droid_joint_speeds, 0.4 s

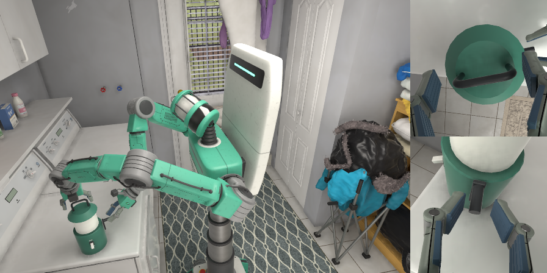R joints 132 -11 34 118 36 47 -30, 524 -20 127, 77 17 -62, 22 -98 0, 33. L joints 126 -3 37 62 -14 -58 -49, 626 0 253, 7 -33 -94, -98 -21 0, 88. Torso joints 412. Base. Camera 288 936 998, -21 -85 -48, -97 25 -4

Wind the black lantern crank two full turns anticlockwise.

[-0.05, -0.02, -0.03, -0.10, 0.00, -0.04, -0.02, 0.72, -0.02, 0.00, 0.00, -0.01, 0.00, 0.01, -0.01, 0.52, 0.000, 0.000, 0.000, 0.000]
